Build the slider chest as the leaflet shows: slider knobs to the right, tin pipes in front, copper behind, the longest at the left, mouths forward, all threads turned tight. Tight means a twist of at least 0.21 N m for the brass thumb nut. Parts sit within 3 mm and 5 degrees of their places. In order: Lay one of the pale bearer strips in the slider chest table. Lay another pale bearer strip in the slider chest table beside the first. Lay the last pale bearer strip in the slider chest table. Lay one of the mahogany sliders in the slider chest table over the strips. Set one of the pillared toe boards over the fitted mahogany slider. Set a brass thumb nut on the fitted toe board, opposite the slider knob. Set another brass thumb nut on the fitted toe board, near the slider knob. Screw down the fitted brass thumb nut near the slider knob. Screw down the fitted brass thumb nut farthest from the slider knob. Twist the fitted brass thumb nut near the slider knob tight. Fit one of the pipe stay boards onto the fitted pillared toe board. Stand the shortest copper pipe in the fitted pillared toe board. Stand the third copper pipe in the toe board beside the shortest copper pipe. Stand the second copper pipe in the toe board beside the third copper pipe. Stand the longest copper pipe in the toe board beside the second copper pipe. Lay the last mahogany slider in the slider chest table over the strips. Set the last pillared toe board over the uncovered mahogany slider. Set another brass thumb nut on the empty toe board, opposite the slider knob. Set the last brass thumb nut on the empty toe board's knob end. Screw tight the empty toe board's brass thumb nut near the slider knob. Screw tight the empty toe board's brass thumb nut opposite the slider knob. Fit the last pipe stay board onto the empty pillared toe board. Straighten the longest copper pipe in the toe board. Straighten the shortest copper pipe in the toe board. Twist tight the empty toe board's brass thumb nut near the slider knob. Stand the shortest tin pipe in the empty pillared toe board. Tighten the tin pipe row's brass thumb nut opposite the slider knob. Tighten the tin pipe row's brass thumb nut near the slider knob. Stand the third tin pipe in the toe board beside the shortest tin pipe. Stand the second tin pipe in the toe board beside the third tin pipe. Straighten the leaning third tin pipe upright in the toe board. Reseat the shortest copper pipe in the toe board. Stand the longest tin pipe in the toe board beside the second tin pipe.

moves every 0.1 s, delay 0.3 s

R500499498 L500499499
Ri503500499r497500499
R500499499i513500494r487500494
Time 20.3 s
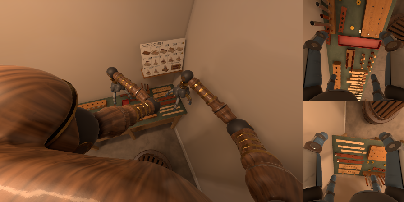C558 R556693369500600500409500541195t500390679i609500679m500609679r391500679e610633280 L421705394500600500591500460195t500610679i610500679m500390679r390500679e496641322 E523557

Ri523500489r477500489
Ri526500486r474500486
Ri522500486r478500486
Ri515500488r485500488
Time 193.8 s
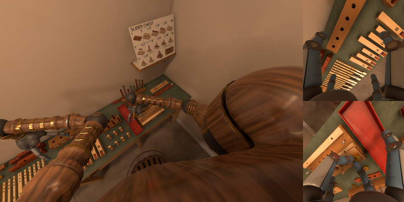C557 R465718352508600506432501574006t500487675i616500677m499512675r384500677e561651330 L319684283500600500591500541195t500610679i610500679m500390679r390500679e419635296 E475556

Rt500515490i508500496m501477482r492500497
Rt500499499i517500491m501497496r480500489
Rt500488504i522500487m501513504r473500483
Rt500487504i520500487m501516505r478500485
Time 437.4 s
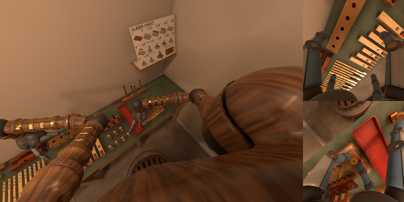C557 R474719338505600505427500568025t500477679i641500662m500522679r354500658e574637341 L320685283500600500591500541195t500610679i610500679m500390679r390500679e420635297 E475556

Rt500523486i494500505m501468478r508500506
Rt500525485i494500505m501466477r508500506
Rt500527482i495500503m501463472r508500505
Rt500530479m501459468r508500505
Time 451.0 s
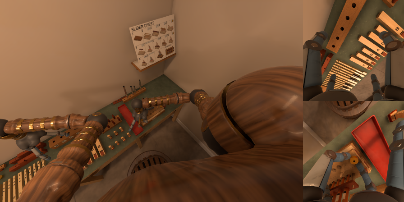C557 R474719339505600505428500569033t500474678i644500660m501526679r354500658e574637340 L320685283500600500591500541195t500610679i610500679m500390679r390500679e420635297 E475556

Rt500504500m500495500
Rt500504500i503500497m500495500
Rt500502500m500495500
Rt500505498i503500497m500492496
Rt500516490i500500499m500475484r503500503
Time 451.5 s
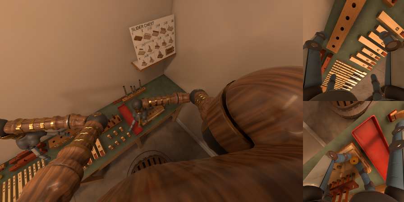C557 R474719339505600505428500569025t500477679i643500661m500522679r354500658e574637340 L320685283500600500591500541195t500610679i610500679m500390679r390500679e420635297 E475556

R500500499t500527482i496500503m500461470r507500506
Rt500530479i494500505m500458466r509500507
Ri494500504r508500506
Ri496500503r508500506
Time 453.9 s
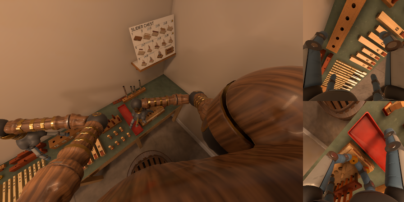C557 R473720339506600504439500579019t500479678i622500675m501518677r381500676e573640338 L319685283500600500591500541195t500610679i610500679m500390679r390500679e420635296 E475556

R496500499500501501500
R495501499i496500502m499461469
R495502499500502501500i496500501
R495502499501505501500
R495502499501507501500
R494502499501508501500m500460468
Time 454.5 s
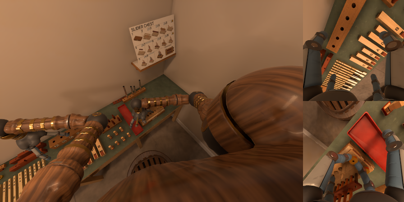C557 R473720339506600504440501580018t500479678i619500676m501517677r384500677e572640338 L319685283500600500591500541195t500610679i610500679m500390679r390500679e420635297 E475556

R494502498500509501500
R493502498500508501500
R493502498501506501500
hold
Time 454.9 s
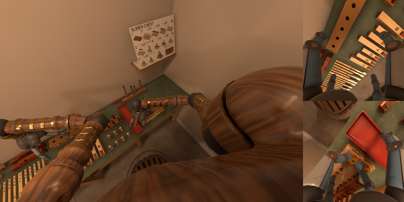C557 R473720339507600503447501585018t500479678i615500677m501517677r384500677e572642337 L319685284500600500591500541195t500610679i610500679m500390679r390500679e420635297 E475556

hold
R494500498
R495499498501502502500
R495498498501503502500
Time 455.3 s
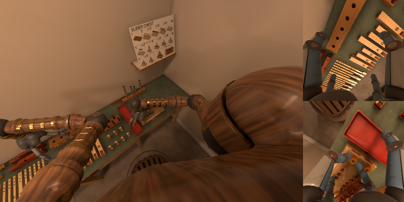C557 R473720339507600503453501588018t500478678i615500677m502516677r384500677e571644335 L319685284500600500591500541195t500610679i610500679m500390679r390500679e420635297 E475556

R495497499501505502500
R495497499500507501500
R495497498500508501500
R494497498501508501500
R494497498501507501500
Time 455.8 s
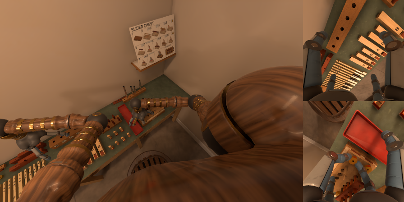C557 R473720339507600503456501590019t500478678i615500677m503516677r384500677e572644334 L319685283500600500591500541195t500610679i610500679m500390679r390500679e420635297 E475556

hold
hold
R493497499500506502500
R492497499500510502500e495505496
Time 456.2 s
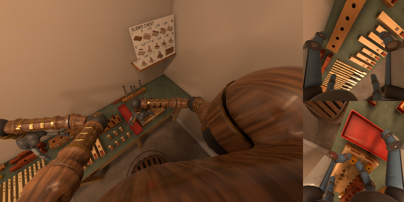C557 R473720339508600502465501594019t500478678i615500677m504516677r384500677e571646332 L319685283500600500591500541195t500610679i610500679m500390679r390500679e420635297 E475556

R493497499501508501500
R493497499501504501500
hold
hold
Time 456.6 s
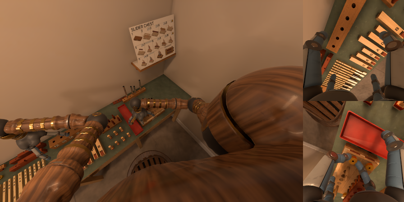C557 R473720339507600501472501596019t500478678i615500677m504516677r384500677e571648331 L319685283500600500591500541195t500610679i610500679m500390679r390500679e420635297 E475556

R493497499501505499500
R492497499502508496500
R491497499502506497500
R495498500501503499500
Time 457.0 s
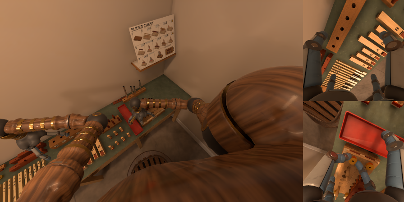C557 R473720339508600501475501597019t500478678i615500677m504516677r384500677e571648331 L319685284500600500591500541195t500610679i610500679m500390679r390500679e420635297 E475556

Rt500527482m496468473
Rt500520486m498472476
R505499503t500518487i501500500m497480483
R502495502t500511492i509500496m497489491r492500496
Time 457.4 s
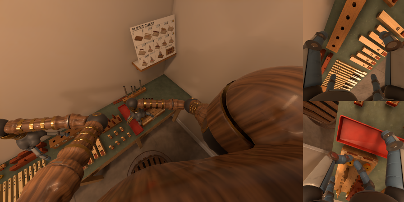C557 R471719338512599502482500598000t500488673i615500677m502507672r384500677e567649331 L320685284500600500591500541195t500610679i610500679m500390679r390500679e421635297 E475556

R500492501t500497501i520500489m497509504r483500491
R502492501501495500500t500487504i523500486m497524510r477500487
R505493501500490501500t500486504i520500487m497525511r478500485
R507496499499485502500t500489504i514500489m499519508
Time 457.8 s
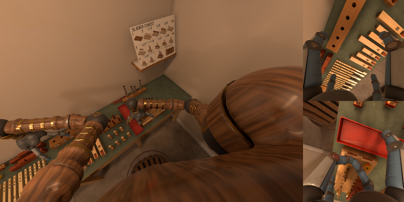C557 R470719338511599501482501598000t500488673i616500677m503501668r384500677e566650331 L320685284500600500591500541195t500610679i610500679m500390679r390500679e421635297 E475556

R509499499499484502500
R508501500500486501500r495500496
R505504499500490501500e506491508
R503507500500495501500t500499501r495500496
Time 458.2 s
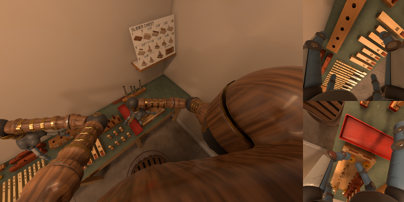C557 R471716338510600503469500595029t500475678i642500661m500524678r360500663e569647333 L320685283500600500591500541195t500610679i610500679m500390679r390500679e421635296 E475556

R501508500
R501505500
Rr499500499
Rr498500498
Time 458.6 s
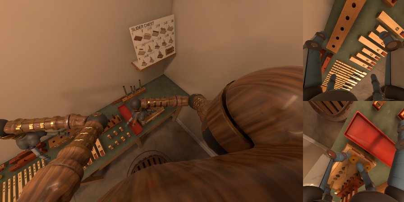C557 R474717338507600504455499589033t500474678i645500657m500526679r356500659e573643336 L320685283500600500591500541195t500610679i610500679m500390679r390500679e420635297 E475556

hold
hold
Rr497500497
R500500499
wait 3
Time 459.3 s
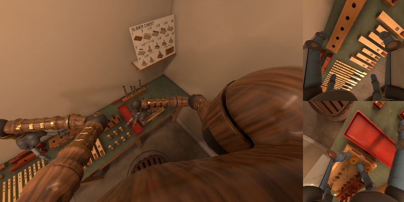C557 R474719338507600504455500589034t500473679i646500657m500526679r356500660e573644335 L320685283500600500591500541195t500610679i610500679m500390679r390500679e420635297 E475556

Rt500506500m500495500r498500498
hold
Rt500506500m500495500
Rt500501500m500495500r497500497
Rm500495500
Rt500503499m500499499
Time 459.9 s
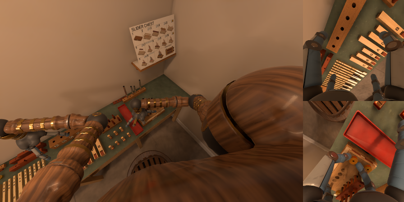C557 R474719338507600504455500589027t500477679i646500657m500524679r357500660e573644335 L320685283500600500591500541195t500610679i610500679m500390679r390500679e420635297 E475556

R501500499t500515492i498500502m500483490r498500498
Rt500526484i496500504m500468477r502500501
Rt500533477i493500506m500457466r505500504
Ri492500506r507500505
Rt500531479i492500506r505500504
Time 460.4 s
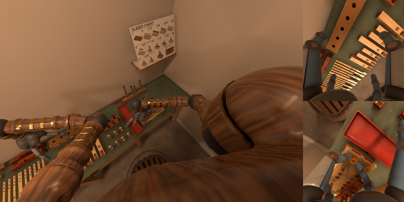C557 R474719338507600504455500589021t500479679i645500657m500520679r358500661e573644335 L320685283500600500591500541195t500610679i610500679m500390679r390500679e420635297 E475556

Ri492500506r503500502
Ri492500505r501500500
Ri492500505
Ri492500505m499458467r499500499
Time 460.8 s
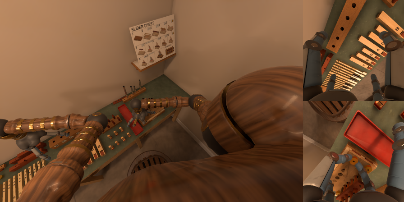C557 R474720338507600504455500589019t500481678i637500664m501519678r369500670e573644335 L320685283500600500591500541195t500610679i610500679m500390679r390500679e420635297 E475556

R498499500500502500500i492500505
R494499500500507500500i492500505
R493499500500508500500i491500504
hold
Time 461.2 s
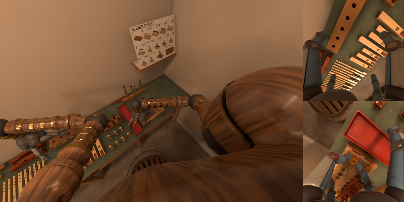C557 R474720338507600504455500589019t500481678i628500670m501519678r376500674e573644335 L320685283500600500591500541195t500610679i610500679m500390679r390500679e420635297 E475556

R495499500i495500502m498460468
hold
hold
R494499500501506501500t500532478m499459468
